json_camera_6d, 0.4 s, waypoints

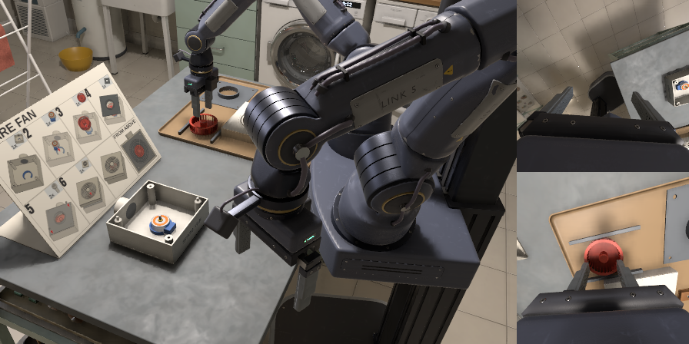R -170 -194 1432, -4 79 61, 51 -51 69, 51. L 17 131 621, -4 79 61, -64 -49 59, 110. Base. Camera 805, 4 -79 -61
{"right": {"position": [-0.170, -0.194, 1.432], "rotation": [-0.862, -0.340, 0.377, 0.506, -0.512, 0.695], "gripper": 0.051}, "left": {"position": [0.017, 0.131, 0.621], "rotation": [-0.770, 0.366, -0.523, -0.636, -0.493, 0.593], "gripper": 0.110}, "base": [0.000, 0.000, 0.000]}

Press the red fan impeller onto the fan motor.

{"right": {"position": [-0.169, -0.194, 1.436], "rotation": [-0.862, -0.342, 0.375, 0.506, -0.513, 0.694], "gripper": 0.051}, "left": {"position": [0.016, 0.131, 0.621], "rotation": [-0.770, 0.365, -0.523, -0.637, -0.493, 0.593], "gripper": 0.110}, "base": [0.000, 0.000, 0.001]}
